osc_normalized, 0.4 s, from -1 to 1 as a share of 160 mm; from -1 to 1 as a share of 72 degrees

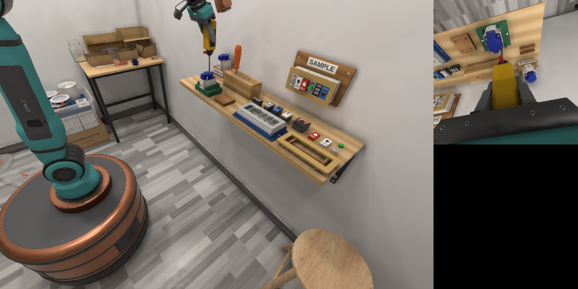R 754 61 1077, 41 10 -91, -24 97 -1, 42. Base. Camera 421 -776 1290, 31 67 -67, 92 -39 4

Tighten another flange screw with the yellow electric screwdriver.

[0.000, 0.000, 0.000, 0.000, 0.000, 0.000, 0.42, 0.000, 0.000, 0.000]
